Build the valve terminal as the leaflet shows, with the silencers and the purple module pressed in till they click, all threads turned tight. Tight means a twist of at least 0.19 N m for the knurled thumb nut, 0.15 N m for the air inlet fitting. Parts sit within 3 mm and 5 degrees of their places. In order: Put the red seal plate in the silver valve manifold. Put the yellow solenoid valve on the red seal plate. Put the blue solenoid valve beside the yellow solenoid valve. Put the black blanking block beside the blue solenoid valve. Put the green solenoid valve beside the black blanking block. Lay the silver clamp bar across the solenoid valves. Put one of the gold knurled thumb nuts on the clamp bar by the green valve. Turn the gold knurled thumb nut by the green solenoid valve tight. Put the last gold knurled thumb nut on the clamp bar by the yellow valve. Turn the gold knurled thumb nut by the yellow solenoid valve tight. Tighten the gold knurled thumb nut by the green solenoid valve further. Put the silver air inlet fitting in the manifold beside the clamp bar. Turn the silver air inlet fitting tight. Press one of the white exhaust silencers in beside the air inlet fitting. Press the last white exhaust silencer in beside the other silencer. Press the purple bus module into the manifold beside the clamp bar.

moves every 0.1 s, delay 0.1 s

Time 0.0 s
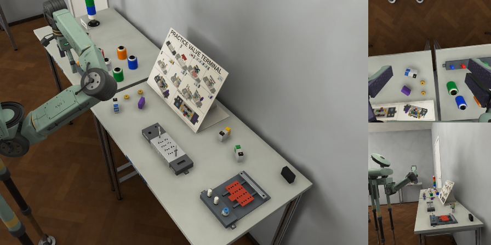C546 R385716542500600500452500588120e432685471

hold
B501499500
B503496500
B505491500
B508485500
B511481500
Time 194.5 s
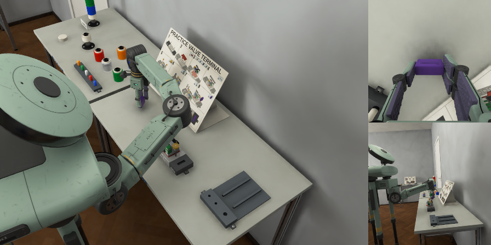C546 R455764543500600500527500596047e498709464

R513448475500504500500
R522453463500506500500
R527460453499509500500
R530471446499512500500
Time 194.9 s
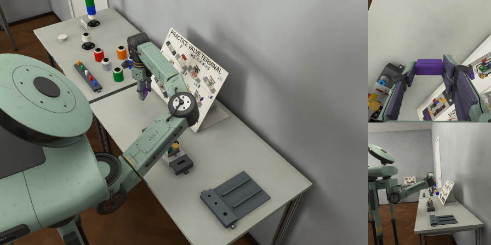C546 R461744532500600501533499594047e503699455

R531478443498514500500
R532485442498515500500
R533488441498516500500
R534492439499517501500
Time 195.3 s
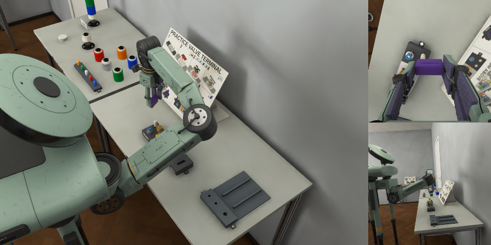C546 R473735508501600501551499586047e516692434

R533495440499517501500
R533497440499517500500
R533498439498516500500
R534500439499514500500
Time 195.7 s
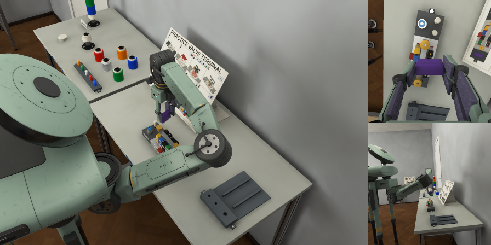C546 R487733483501600501570499571047e524690407

R533504441499513501500
R529518449499510500500
R523533459499507500500e502529453
R513546476499504500500e503529472
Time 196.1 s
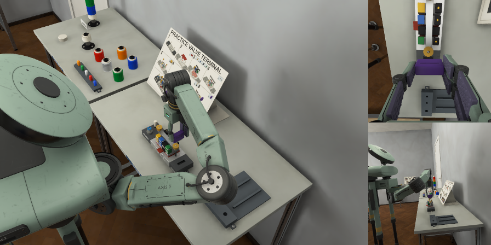C546 R499737461501600501581499559047e526695379

R505551491e505527487
R500543499
R499531501
R500516500
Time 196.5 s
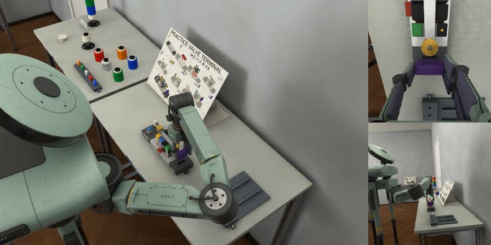C546 R501756457500600500582500557047e527706371

R500505500
hold
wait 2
R500502500
R500503500
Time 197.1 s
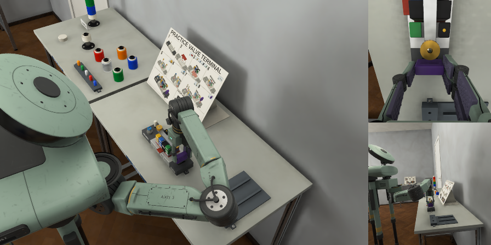C546 R501759457500600500582500557047e528708371

R500504500
R500504500
R500505500
R500505500
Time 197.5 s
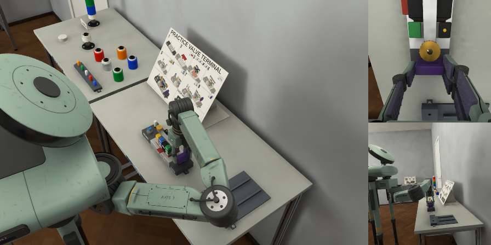C546 R501760457500600500582500557047e528709371

hold
hold
R500506500
R500509500
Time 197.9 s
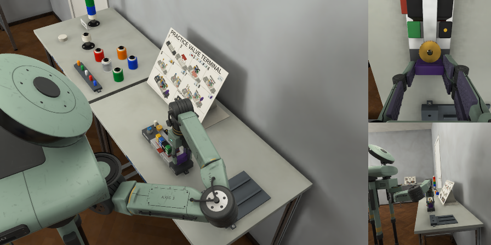C546 R501761457500600500582500557047e528709371

R500510501
R500510501
R500509500
hold
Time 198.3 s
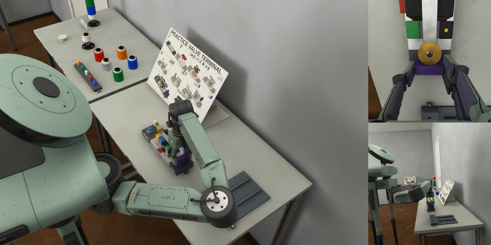C546 R501762457500600500582500557047e528710371

R500509500
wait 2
R500504500
R499501500
R499499500
R500497500
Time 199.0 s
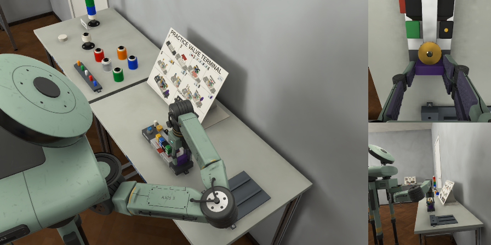C546 R501763457500600500582500557047e528710371

hold
hold
R500500500
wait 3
R500500500500500500515
hold
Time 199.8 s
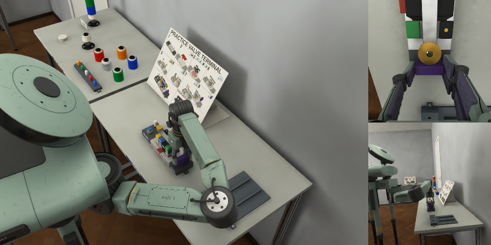C546 R501763457500600500582500557047e528710371

hold
hold
hold
hold
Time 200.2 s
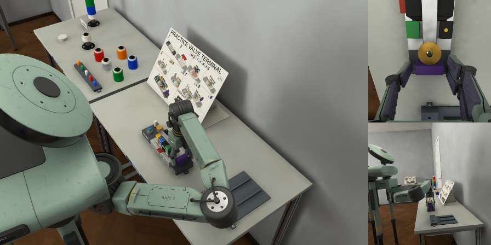C546 R501762457500600500582500557062e528710371

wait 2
R499485500
R498468501500500500538
R495452505
R490445509
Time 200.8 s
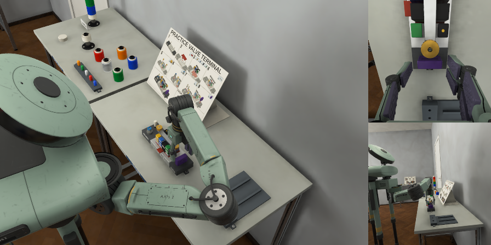C546 R501754457500600500582500557064e527707371

R481446517
R472452524
R464462532
R460472536
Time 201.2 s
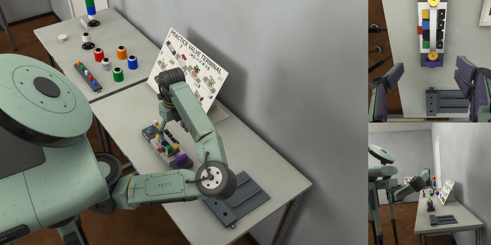C546 R492732465500600500582499557095e525694381

R459482536e493484554
R463490532e496498552
R470496526e495500542
R480499518
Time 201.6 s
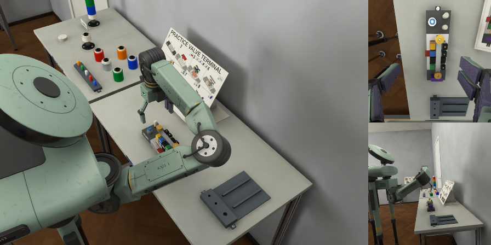C546 R476726479501600500582500557100e523686403

R488499510
hold
hold
hold
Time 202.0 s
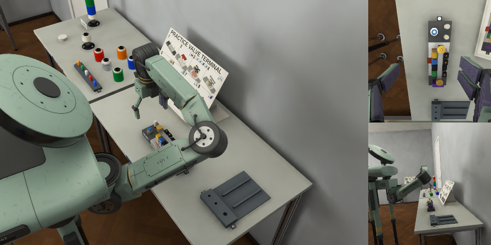C546 R472725483500600500582500557100e521685410

hold
hold
hold
hold
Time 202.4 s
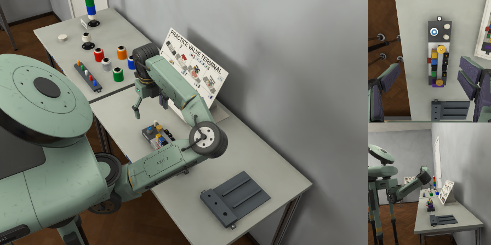C546 R472725483500600500582500557100e521685410

hold
hold
hold
hold
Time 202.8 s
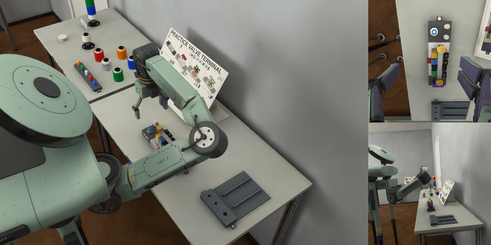C546 R472725483500600500582500557100e521685410

done
